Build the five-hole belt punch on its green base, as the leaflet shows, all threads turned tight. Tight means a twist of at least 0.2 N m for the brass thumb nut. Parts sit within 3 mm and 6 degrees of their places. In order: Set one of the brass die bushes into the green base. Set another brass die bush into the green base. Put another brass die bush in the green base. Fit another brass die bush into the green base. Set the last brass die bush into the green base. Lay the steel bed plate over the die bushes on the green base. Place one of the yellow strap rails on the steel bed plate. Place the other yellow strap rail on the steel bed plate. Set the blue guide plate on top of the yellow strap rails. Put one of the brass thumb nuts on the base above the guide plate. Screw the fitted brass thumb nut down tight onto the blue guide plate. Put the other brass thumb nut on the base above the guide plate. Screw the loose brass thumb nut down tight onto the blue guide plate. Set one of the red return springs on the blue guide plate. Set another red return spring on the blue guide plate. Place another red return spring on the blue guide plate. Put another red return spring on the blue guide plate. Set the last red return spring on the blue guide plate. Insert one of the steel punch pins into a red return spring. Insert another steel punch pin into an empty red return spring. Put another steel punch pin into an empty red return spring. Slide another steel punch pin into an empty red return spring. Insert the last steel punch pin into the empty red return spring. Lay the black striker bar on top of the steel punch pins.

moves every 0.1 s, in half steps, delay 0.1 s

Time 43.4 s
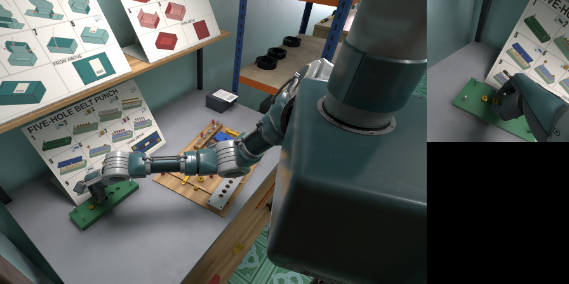C541 R410674375488598487421498561003t515533624i516557626m506545563r490543556l478542551e518628379

R503502500505500496500
R501502496507500493500
R499500494511500491500
R497500493514500490500
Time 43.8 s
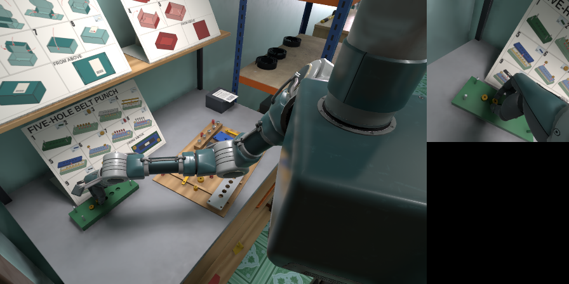C541 R410674375491599491420498561003t515533624i516557626m506545563r490543556l478542551e516628379

R497500493513500492500
R499498494509500494500
hold
hold
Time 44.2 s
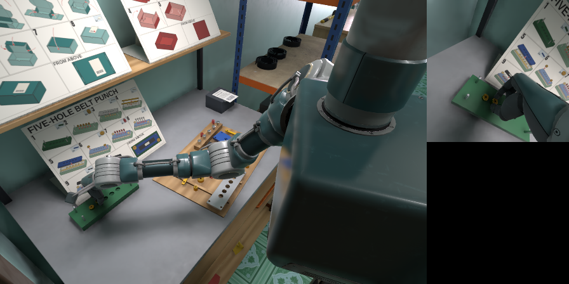C541 R409675375496600499420498560003t515533624i516557626m506545563r490543556l478542551e513627377

hold
Rt501510498i502490497
Rt499500500i500499500
Rt500499500i500501500
Rt500499500i499501500
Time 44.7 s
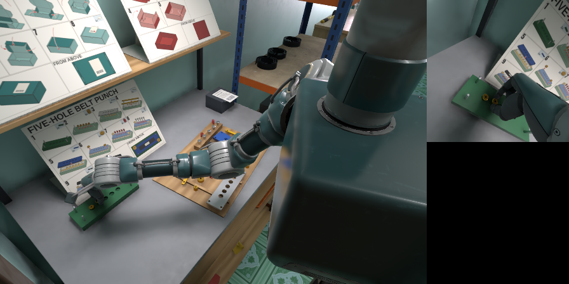C541 R409674375497600499420498560006t515531624i516559626m506545563r490543556l478542551e513627377

Rt501499499i500502499
Rt501498499i500502499
Rt500495500i499508500m500499504r500499502l501498502
Rt499496500i499506500r500498506l501497503
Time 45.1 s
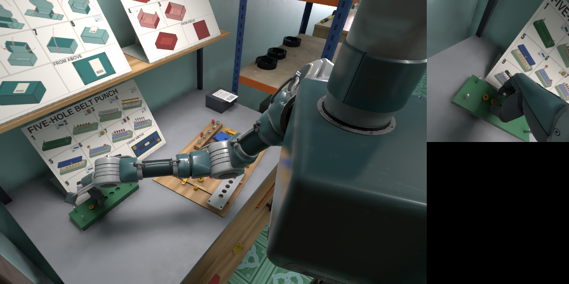C541 R409674375497600499420498560008t516530624i516560625m506545563r490543556l478542551e513627377

R501500498t500499501m500498505r500499505l500498505
Rm500500506
Rt500502500r500500502l500500502
Rt500501500m500501504r500500502l501500502
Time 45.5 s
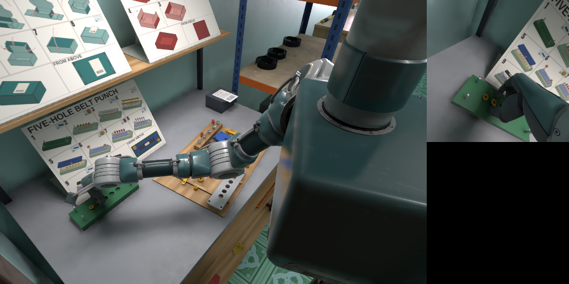C541 R409675375497600499420498560013t515527625i515566625m507543570r490541562l478539556e513627377

Rr500500502
Rm500500502r500500502l501500502
Rm500500502l500500502
R504482498t500498500i500501500r500499501
R504454498r500499501
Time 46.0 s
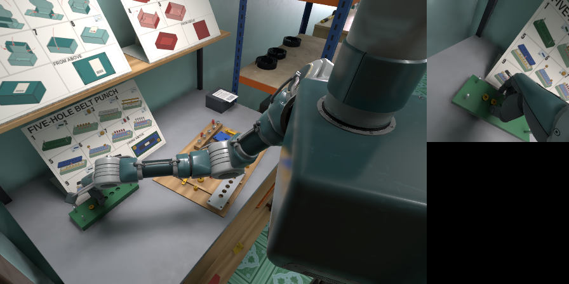C541 R409674375497600499420498560012t515528624i515566625m507543574r490541565l479539559e513627377

R523442506500506500500i500501500r500499501
R557450520500512500500e537506531
R586470531500518500500
R598486534500520500500
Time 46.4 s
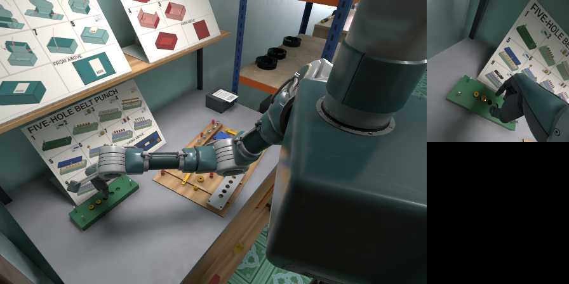C541 R417664377496600499424498565015t515526624i515568625m507543574r490540566l478539559e516627380

R602496535500522497500
R602500535500522497500
R601500537501522498500
R602500535501522498500e585500525
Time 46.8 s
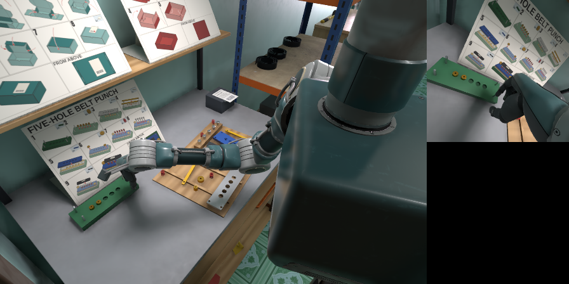C541 R436663384497600499433498575015t515526624i515568625m507543574r490540566l478539559e533631386

R602500535500522497500
R604502536500522497500
R602502535500520497500
R602500535501520498500
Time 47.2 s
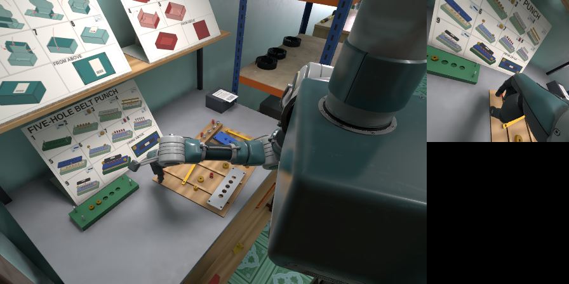C541 R460663393498600499448499585015t515526624i515568625m507543574r490540566l478539559e552630390

R600500535501522498500e587476515
R601502537501522498500e588470513
R601502537500522497500e589466509
R602502535500522497500e590464504
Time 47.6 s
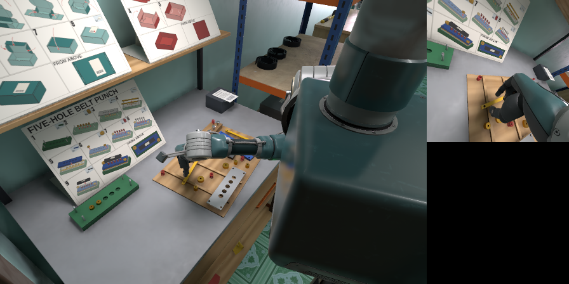C541 R481663401498600500461499592015t515526624i515568625m507543574r490540566l478539559e571625393

R601502534501522498500e589460499
R601504534501522498500e589454494
R600504535501520498500e587452487
R601504537501520498500e583450482
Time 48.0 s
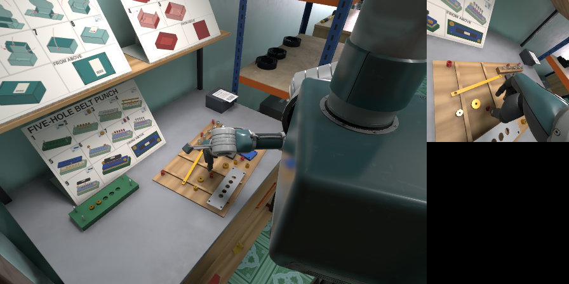C541 R502664409499600500476500597015t515526624i515568625m507543574r490540566l478539559e590617392

R600502535501522498500e580450476
R600502535501522498500e575448469
R600504535500522497500e570450463
R600506535500522497500e562450463
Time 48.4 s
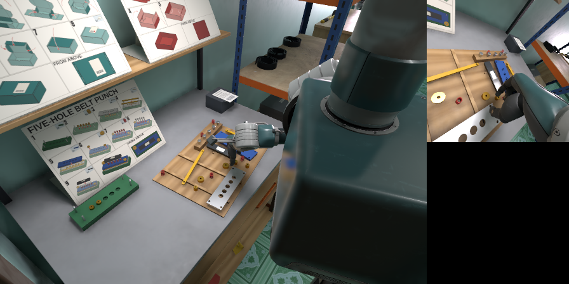C541 R523665417499600500491500600015t515526624i515568625m507543574r490540566l478539559e607606387

R583514528501518498500
R553530518500512500500
R526534508500506500500
hold
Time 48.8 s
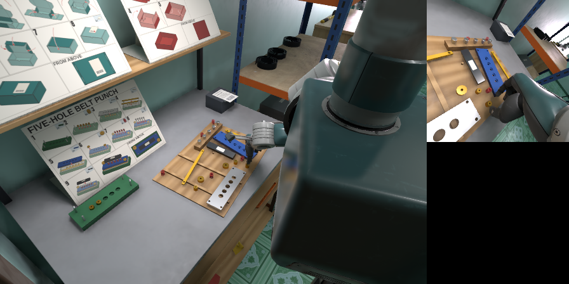C541 R538668422500600499502501600015t515526624i515568625m507543574r490540566l478539559e617599380

R498504499
hold
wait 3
R496500499
hold
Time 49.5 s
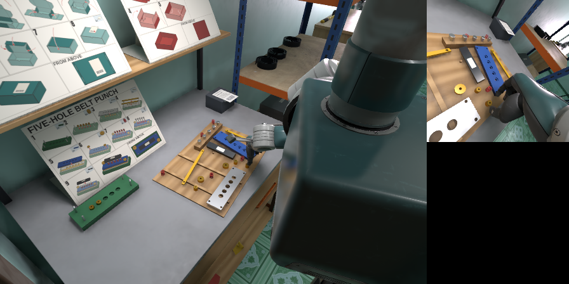C541 R539670423500600499503501600015t515526624i515568625m507543574r490540566l478539559e617600379

hold
hold
R498518499
R498534499
R498536499e490512500
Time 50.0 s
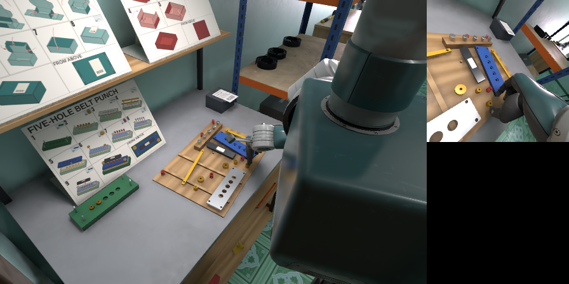C541 R539671423500600499503501600015t515526624i515568625m507543574r490540566l478539559e616601379

R500528497e493508503
R498514499
hold
R498500499
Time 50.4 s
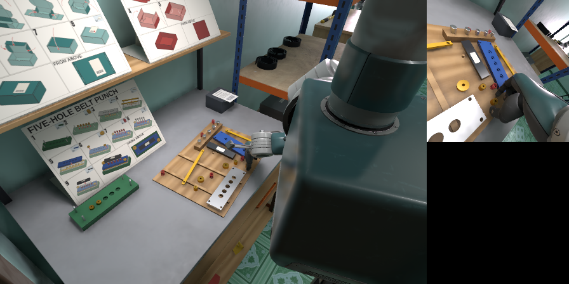C541 R539678423500600499503501600015t515526624i515568625m507543574r490540566l478539559e615603378

Rt500504500i500497500
Rt500506500i500495500
Ri500495500
Rt500505500i501494500
Rt500505500i501494500
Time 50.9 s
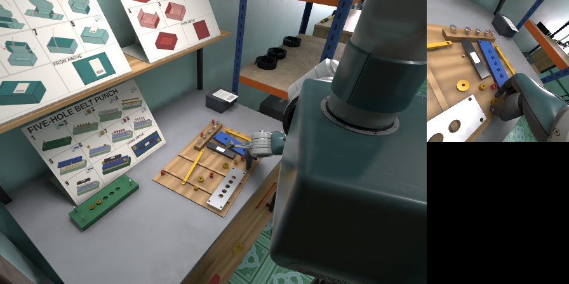C541 R539678423500600499503501600008t515531625i515563626m507543574r490540566l478539559e615603378

Rt500505500i501494500
Rt500504499i500495499
Rt501511496i502489496m500500497r500501498l501500498
Rt502517493i503483492r500500497
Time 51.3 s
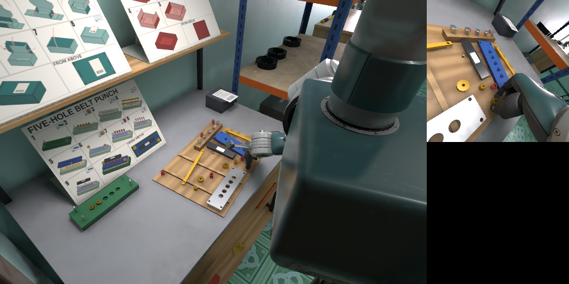C541 R539678423500600500503501600004t515533625i516560626m507543574r490540566l478539559e615603378

Rt502519493i503482493m500500497r500500497l501500497
Rt502519493i503482493m500500497r500500497
Rm500500497r500500497l501500497
Rm500500497r500500497
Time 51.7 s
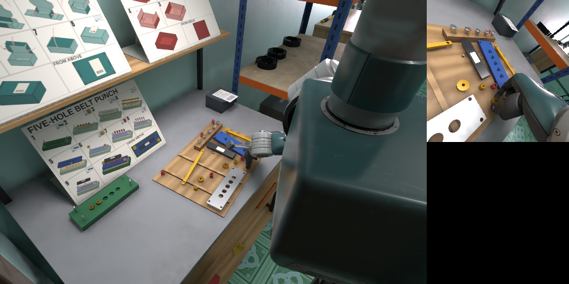C541 R539678423500600499503501600002t516534624i516559625m507544570r490540562l479539556e615603378

Rm500500497r500500497l500500498
Rm500500497r500501497l500500498
R500494497
R498468499m500500497r500501498l500501498
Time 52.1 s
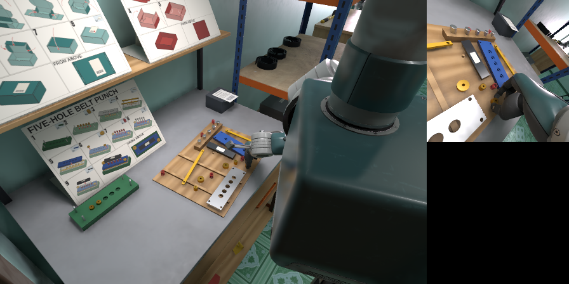C541 R539678423500600499503501600002t516534624i517559625m507544567r490540559l479539553e615603378

R495442497
R471434489500494500500e500484524
R442440479500488500500t502518494m500501499r499501499l500501499e481500538
R415462472499482502500e461520546
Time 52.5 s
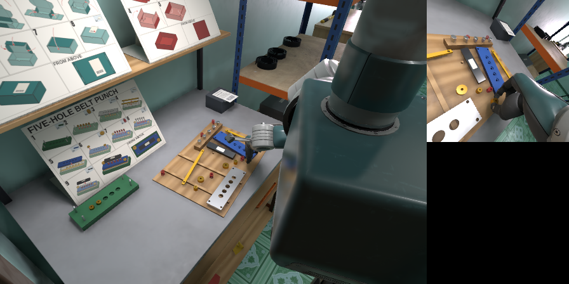C541 R538670423500600499503501600002t516534624i517559625m507544564r490541557l479540552e616600380

R402484466498480503500e446534545
R397496462499478504500r500502499l500501500e437542541
R397496462499478504500e432544538
R396496464499476504500e428542533
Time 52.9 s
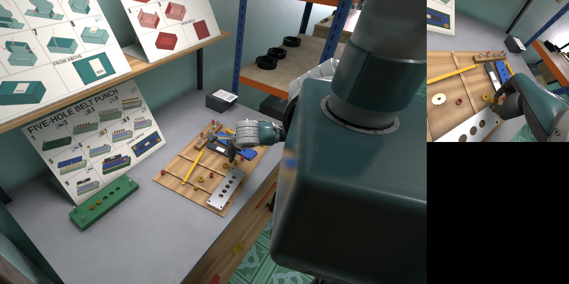C541 R518663416498600499488501599003t516534624i517559625m507545563r490542556l478541551e605607389

R396496464498476503500e424542528
R399496463498478503500e422540521
R399496463498478506500e419538514
R397496462498478506500
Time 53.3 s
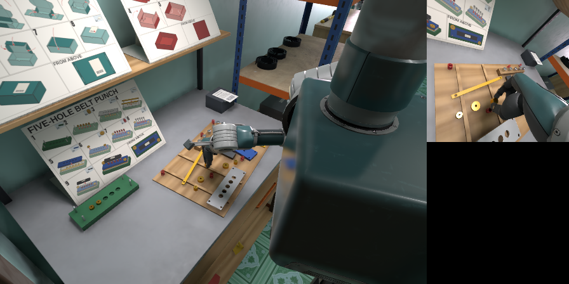C541 R496663408496600497471501596003t516534624i517559625m507545563r490543556l478542551e588616395

R397496462498478506500
R399496463497478505500
R399496463499478504500
R400498462499478504500
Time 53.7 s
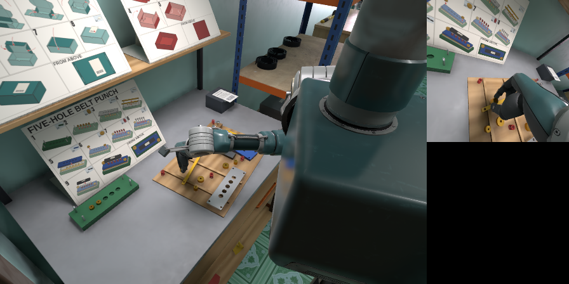C541 R474662401493600495456501590003t516534624i517559625m507545563r490543556l478542551e570624395

R400498462498476506500
R399498463498476506500e420510495
R399498463498478506500e419504494
R400498462498478506500
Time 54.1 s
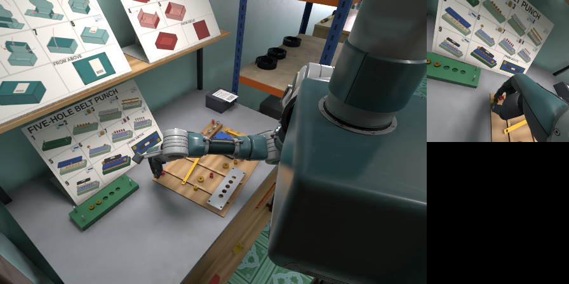C541 R453662393491599493442501581003t516534624i517559625m507545563r490543556l478542551e552628393

R401498463499478504500
R401498463499478504500
R401502463498478506500
R405514465498480506500
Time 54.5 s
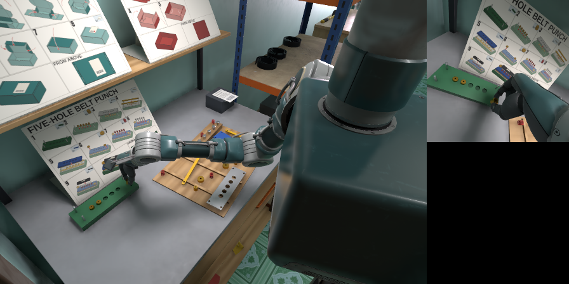C541 R431662386490599491429500571003t516534624i517559625m507545563r490543556l478542551e534628390

R417530469498482503500
R449546479498488503500
R480550491
R500536497500498503500
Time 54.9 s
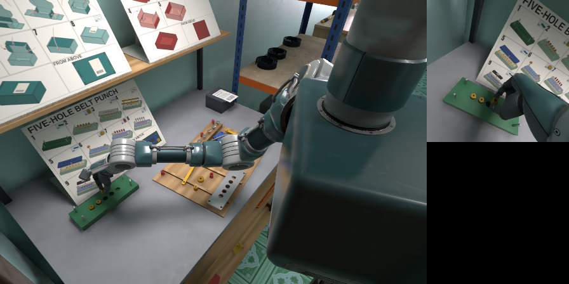C541 R414668380489599488421499561003t516534624i517559625m507545563r490543556l478542551e521627385

hold
hold
hold
hold
Rt503518494
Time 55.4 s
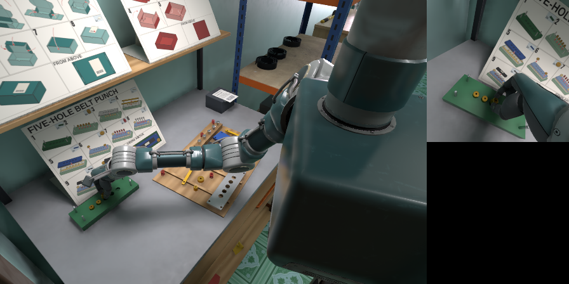C541 R413673379488599488420498560003t516534624i517559625m507545563r490543556l478542551e521628384

R504498498
hold
R504498498
hold
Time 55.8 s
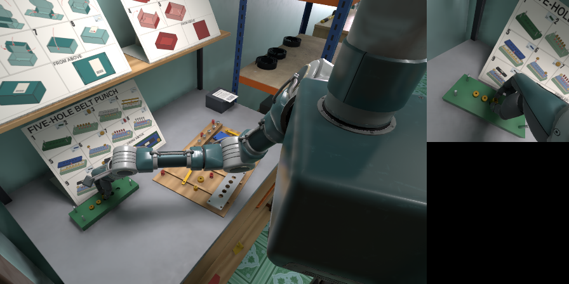C541 R414672380488599488420498561003t517534624i517559625m507545563r490543556l478542551e522628384

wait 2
R502502497
R502504497
R501504498
R501504498
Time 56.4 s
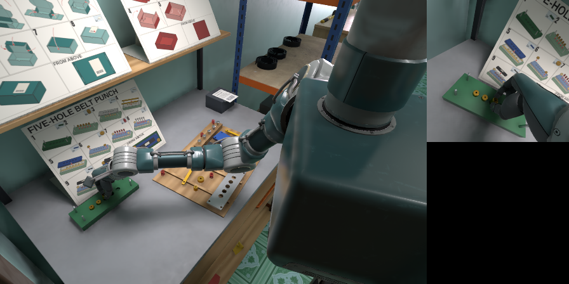C541 R414673379488599488420498561003t517534624i517559625m507545563r490543556l478542551e522628384

hold
R501502498
R501502498501500498500
R501502498504500498500
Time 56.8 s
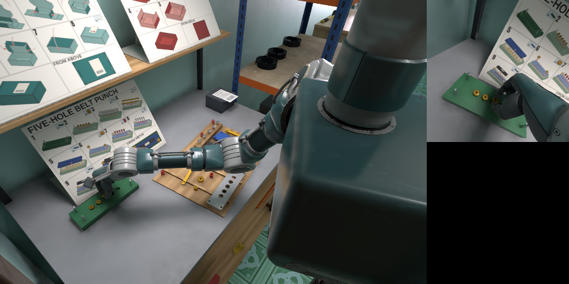C541 R414674380488599488420498561003t517534624i517559625m507545563r490543556l478542551e522628383

R501502496509500494500
R499500494511500491500
R497498493512500489500
R497500493512500489500
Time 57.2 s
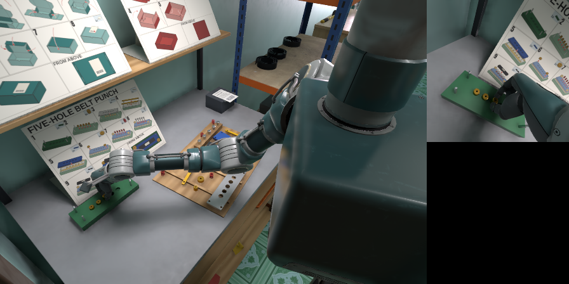C541 R414674380493600494420498560003t517534624i517559625m507545563r490543556l478542551e520627382

R501500496509500494500
hold
hold
R501498498
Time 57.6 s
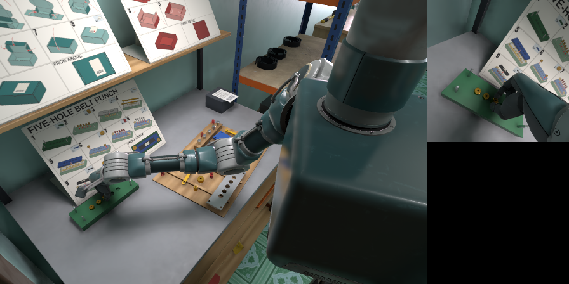C541 R414675379497600499420498560003t517534624i517559625m507545563r490543556l478542551e517627381

Rt501514496i502486495
Rt500505499i500495499
Rt500499500i500501500
Rt500499500i500501500
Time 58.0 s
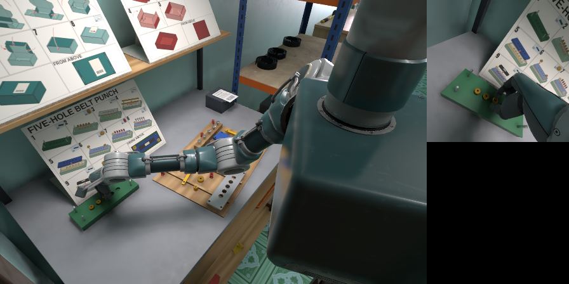C541 R414675379497600499420498560004t517534625i516560626m507545563r490543556l478542551e517627381

Rt500498500i500501500
Rt500498500i500502500
Rt500496499i500504499m500500502r500499501l500499501
Rt499497500i499504500m500500504r500499502
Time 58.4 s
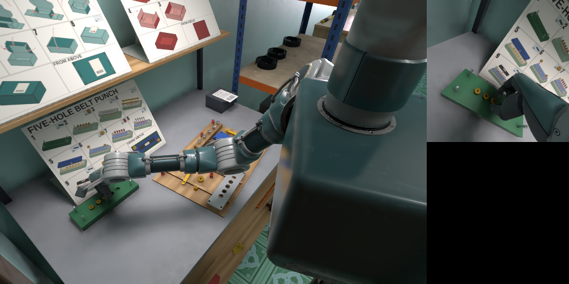C541 R414675379497600499420498560008t517531625i516562626m507545563r490543556l478542551e517627381

Rm500498507r500498506l501498505
Rt499499500i499501500m499499507r500499504l501499503
Rm499500506r500499506l501499505
Rm500500502r500499505l501499504
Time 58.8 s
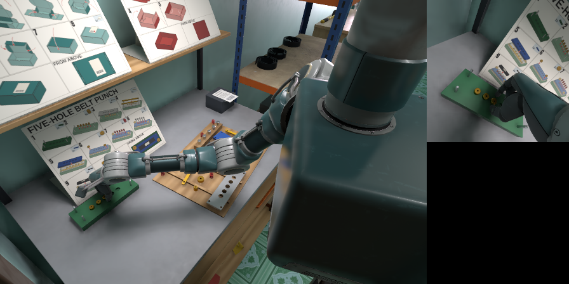C541 R414675379497600499420498560011t516528624i515566626m506543571r490541561l478540555e517627381

Rm500500502l500499504
Rt499500500m500500502l500500502
Rr500500501
R502494497t500498500i500502500
R504466498500502500500t500498500e496494512
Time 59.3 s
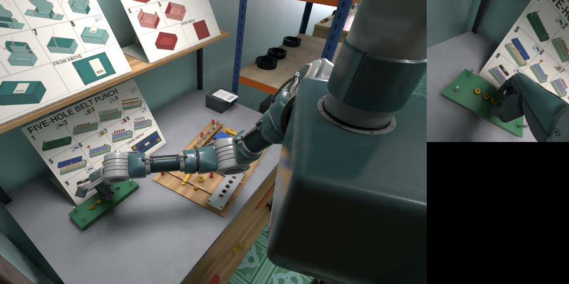C541 R414675379497600499420498560012t515528624i515566625m506543574r490540566l478539559e517627381

R510440502500504500500e501492520
R543442518500514500500e524500524
R579462531500526500500e554510523
R602482539501532498500
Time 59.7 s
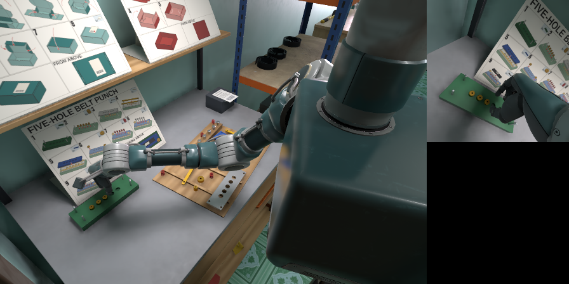C541 R417666381496600499423498564015t515526624i516568625m506544574r490540566l479539559e519626385

R607494543500534497500
R608500544500536497500
R608500544500536497500
R607500543501536498500
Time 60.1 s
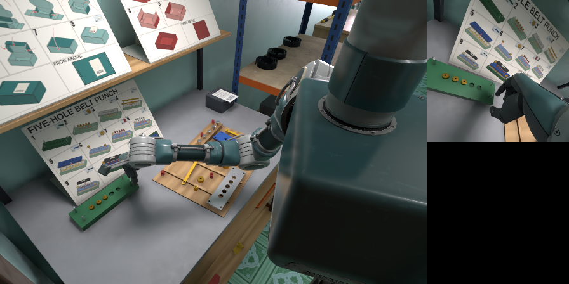C541 R439663390497600499441499580015t515526624i516568625m506544574r490540566l479539559e535629388

R607500543501536498500e580498514
R608502544500536497500e580494515
R608502544500534497500e581492510
R608502544500534497500e581490506
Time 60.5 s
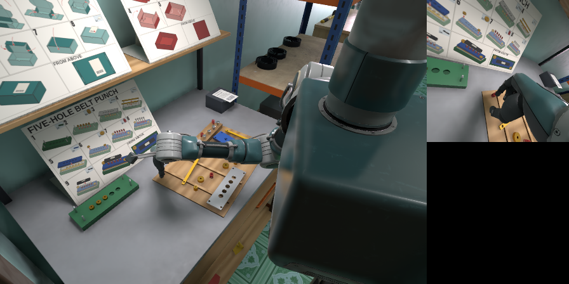C541 R461663399497600500463499593015t515526624i516568625m506544574r490540566l479539559e552629391

R607502543501536498500e581486503
R607504543501536498500
R607504543501534498500
R607504543500534497500
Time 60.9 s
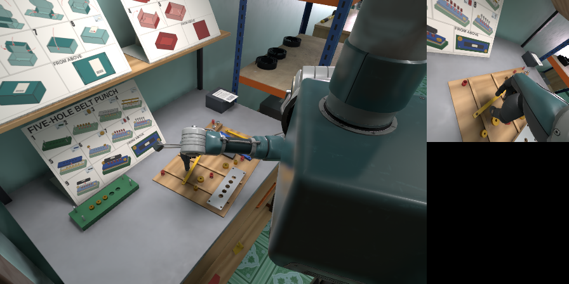C541 R483664409498600500487500599015t515526624i516568625m506544574r490540566l479539559e570627391

R607504543500536497500
R605504542500536497500e572474484
R605504542501534498500e570472483
R605504542501534498500e566472478
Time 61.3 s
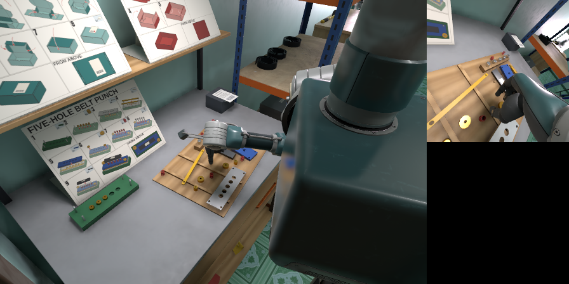C541 R506664418499600499513501599015t515526624i516568625m506544574r490540566l479539559e586622388

R600508538500534497500
R574522530501526498500
R543534518501514498500
R520526507501506498500
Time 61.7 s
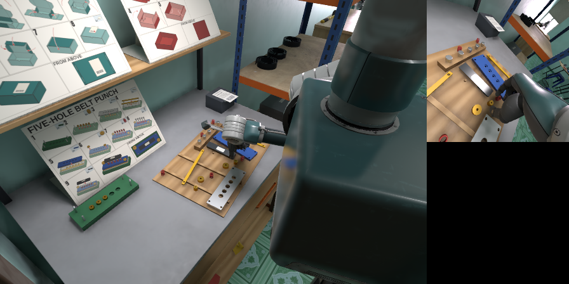C541 R525667427499600500535500594015t515526624i516568625m506544574r490540566l479539559e598618383

R504510501
hold
hold
hold
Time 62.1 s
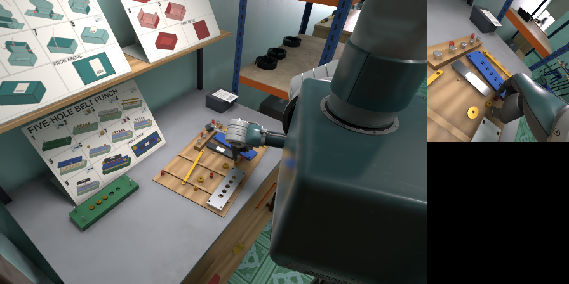C541 R528670428500600500537500593015t515526624i516568625m506544574r490540566l479539559e599618381

hold
hold
R496500499
hold
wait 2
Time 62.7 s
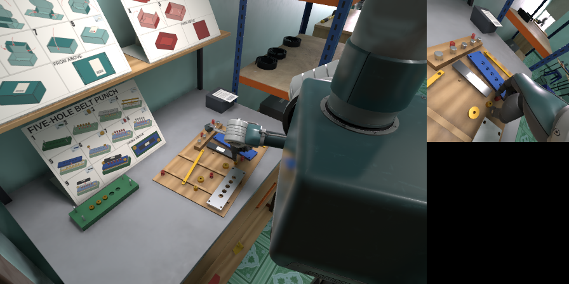C541 R527670428500600500537500593015t515526624i516568625m506544574r490540566l479539559e598618381

R500516497
R501534496
R501536496e497504498
R500526497
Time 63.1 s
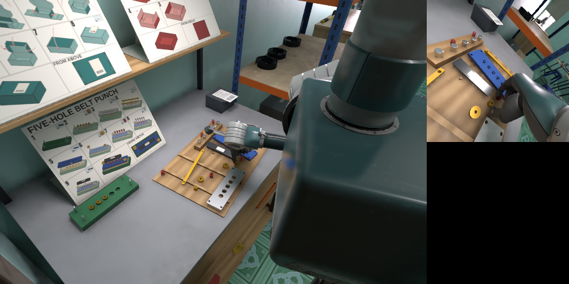C541 R527674428500600500537500593015t515526624i516568625m506544574r490540566l479539559e598619380

R498514499
hold
hold
Rt500503500i500497500
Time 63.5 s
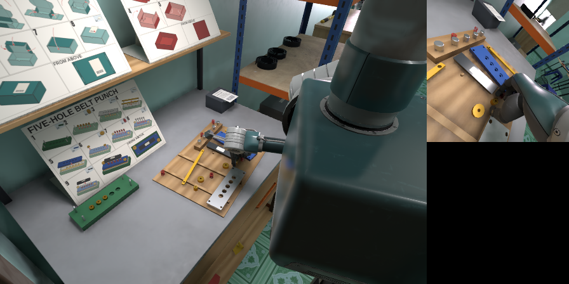C541 R527678428500600500537500593015t515526624i516568625m506544574r490540566l479539559e597620380

Rt500505500i500495500
hold
Rt500504500i500495500
Rt500504500i500495500
Rt500504500i500495500
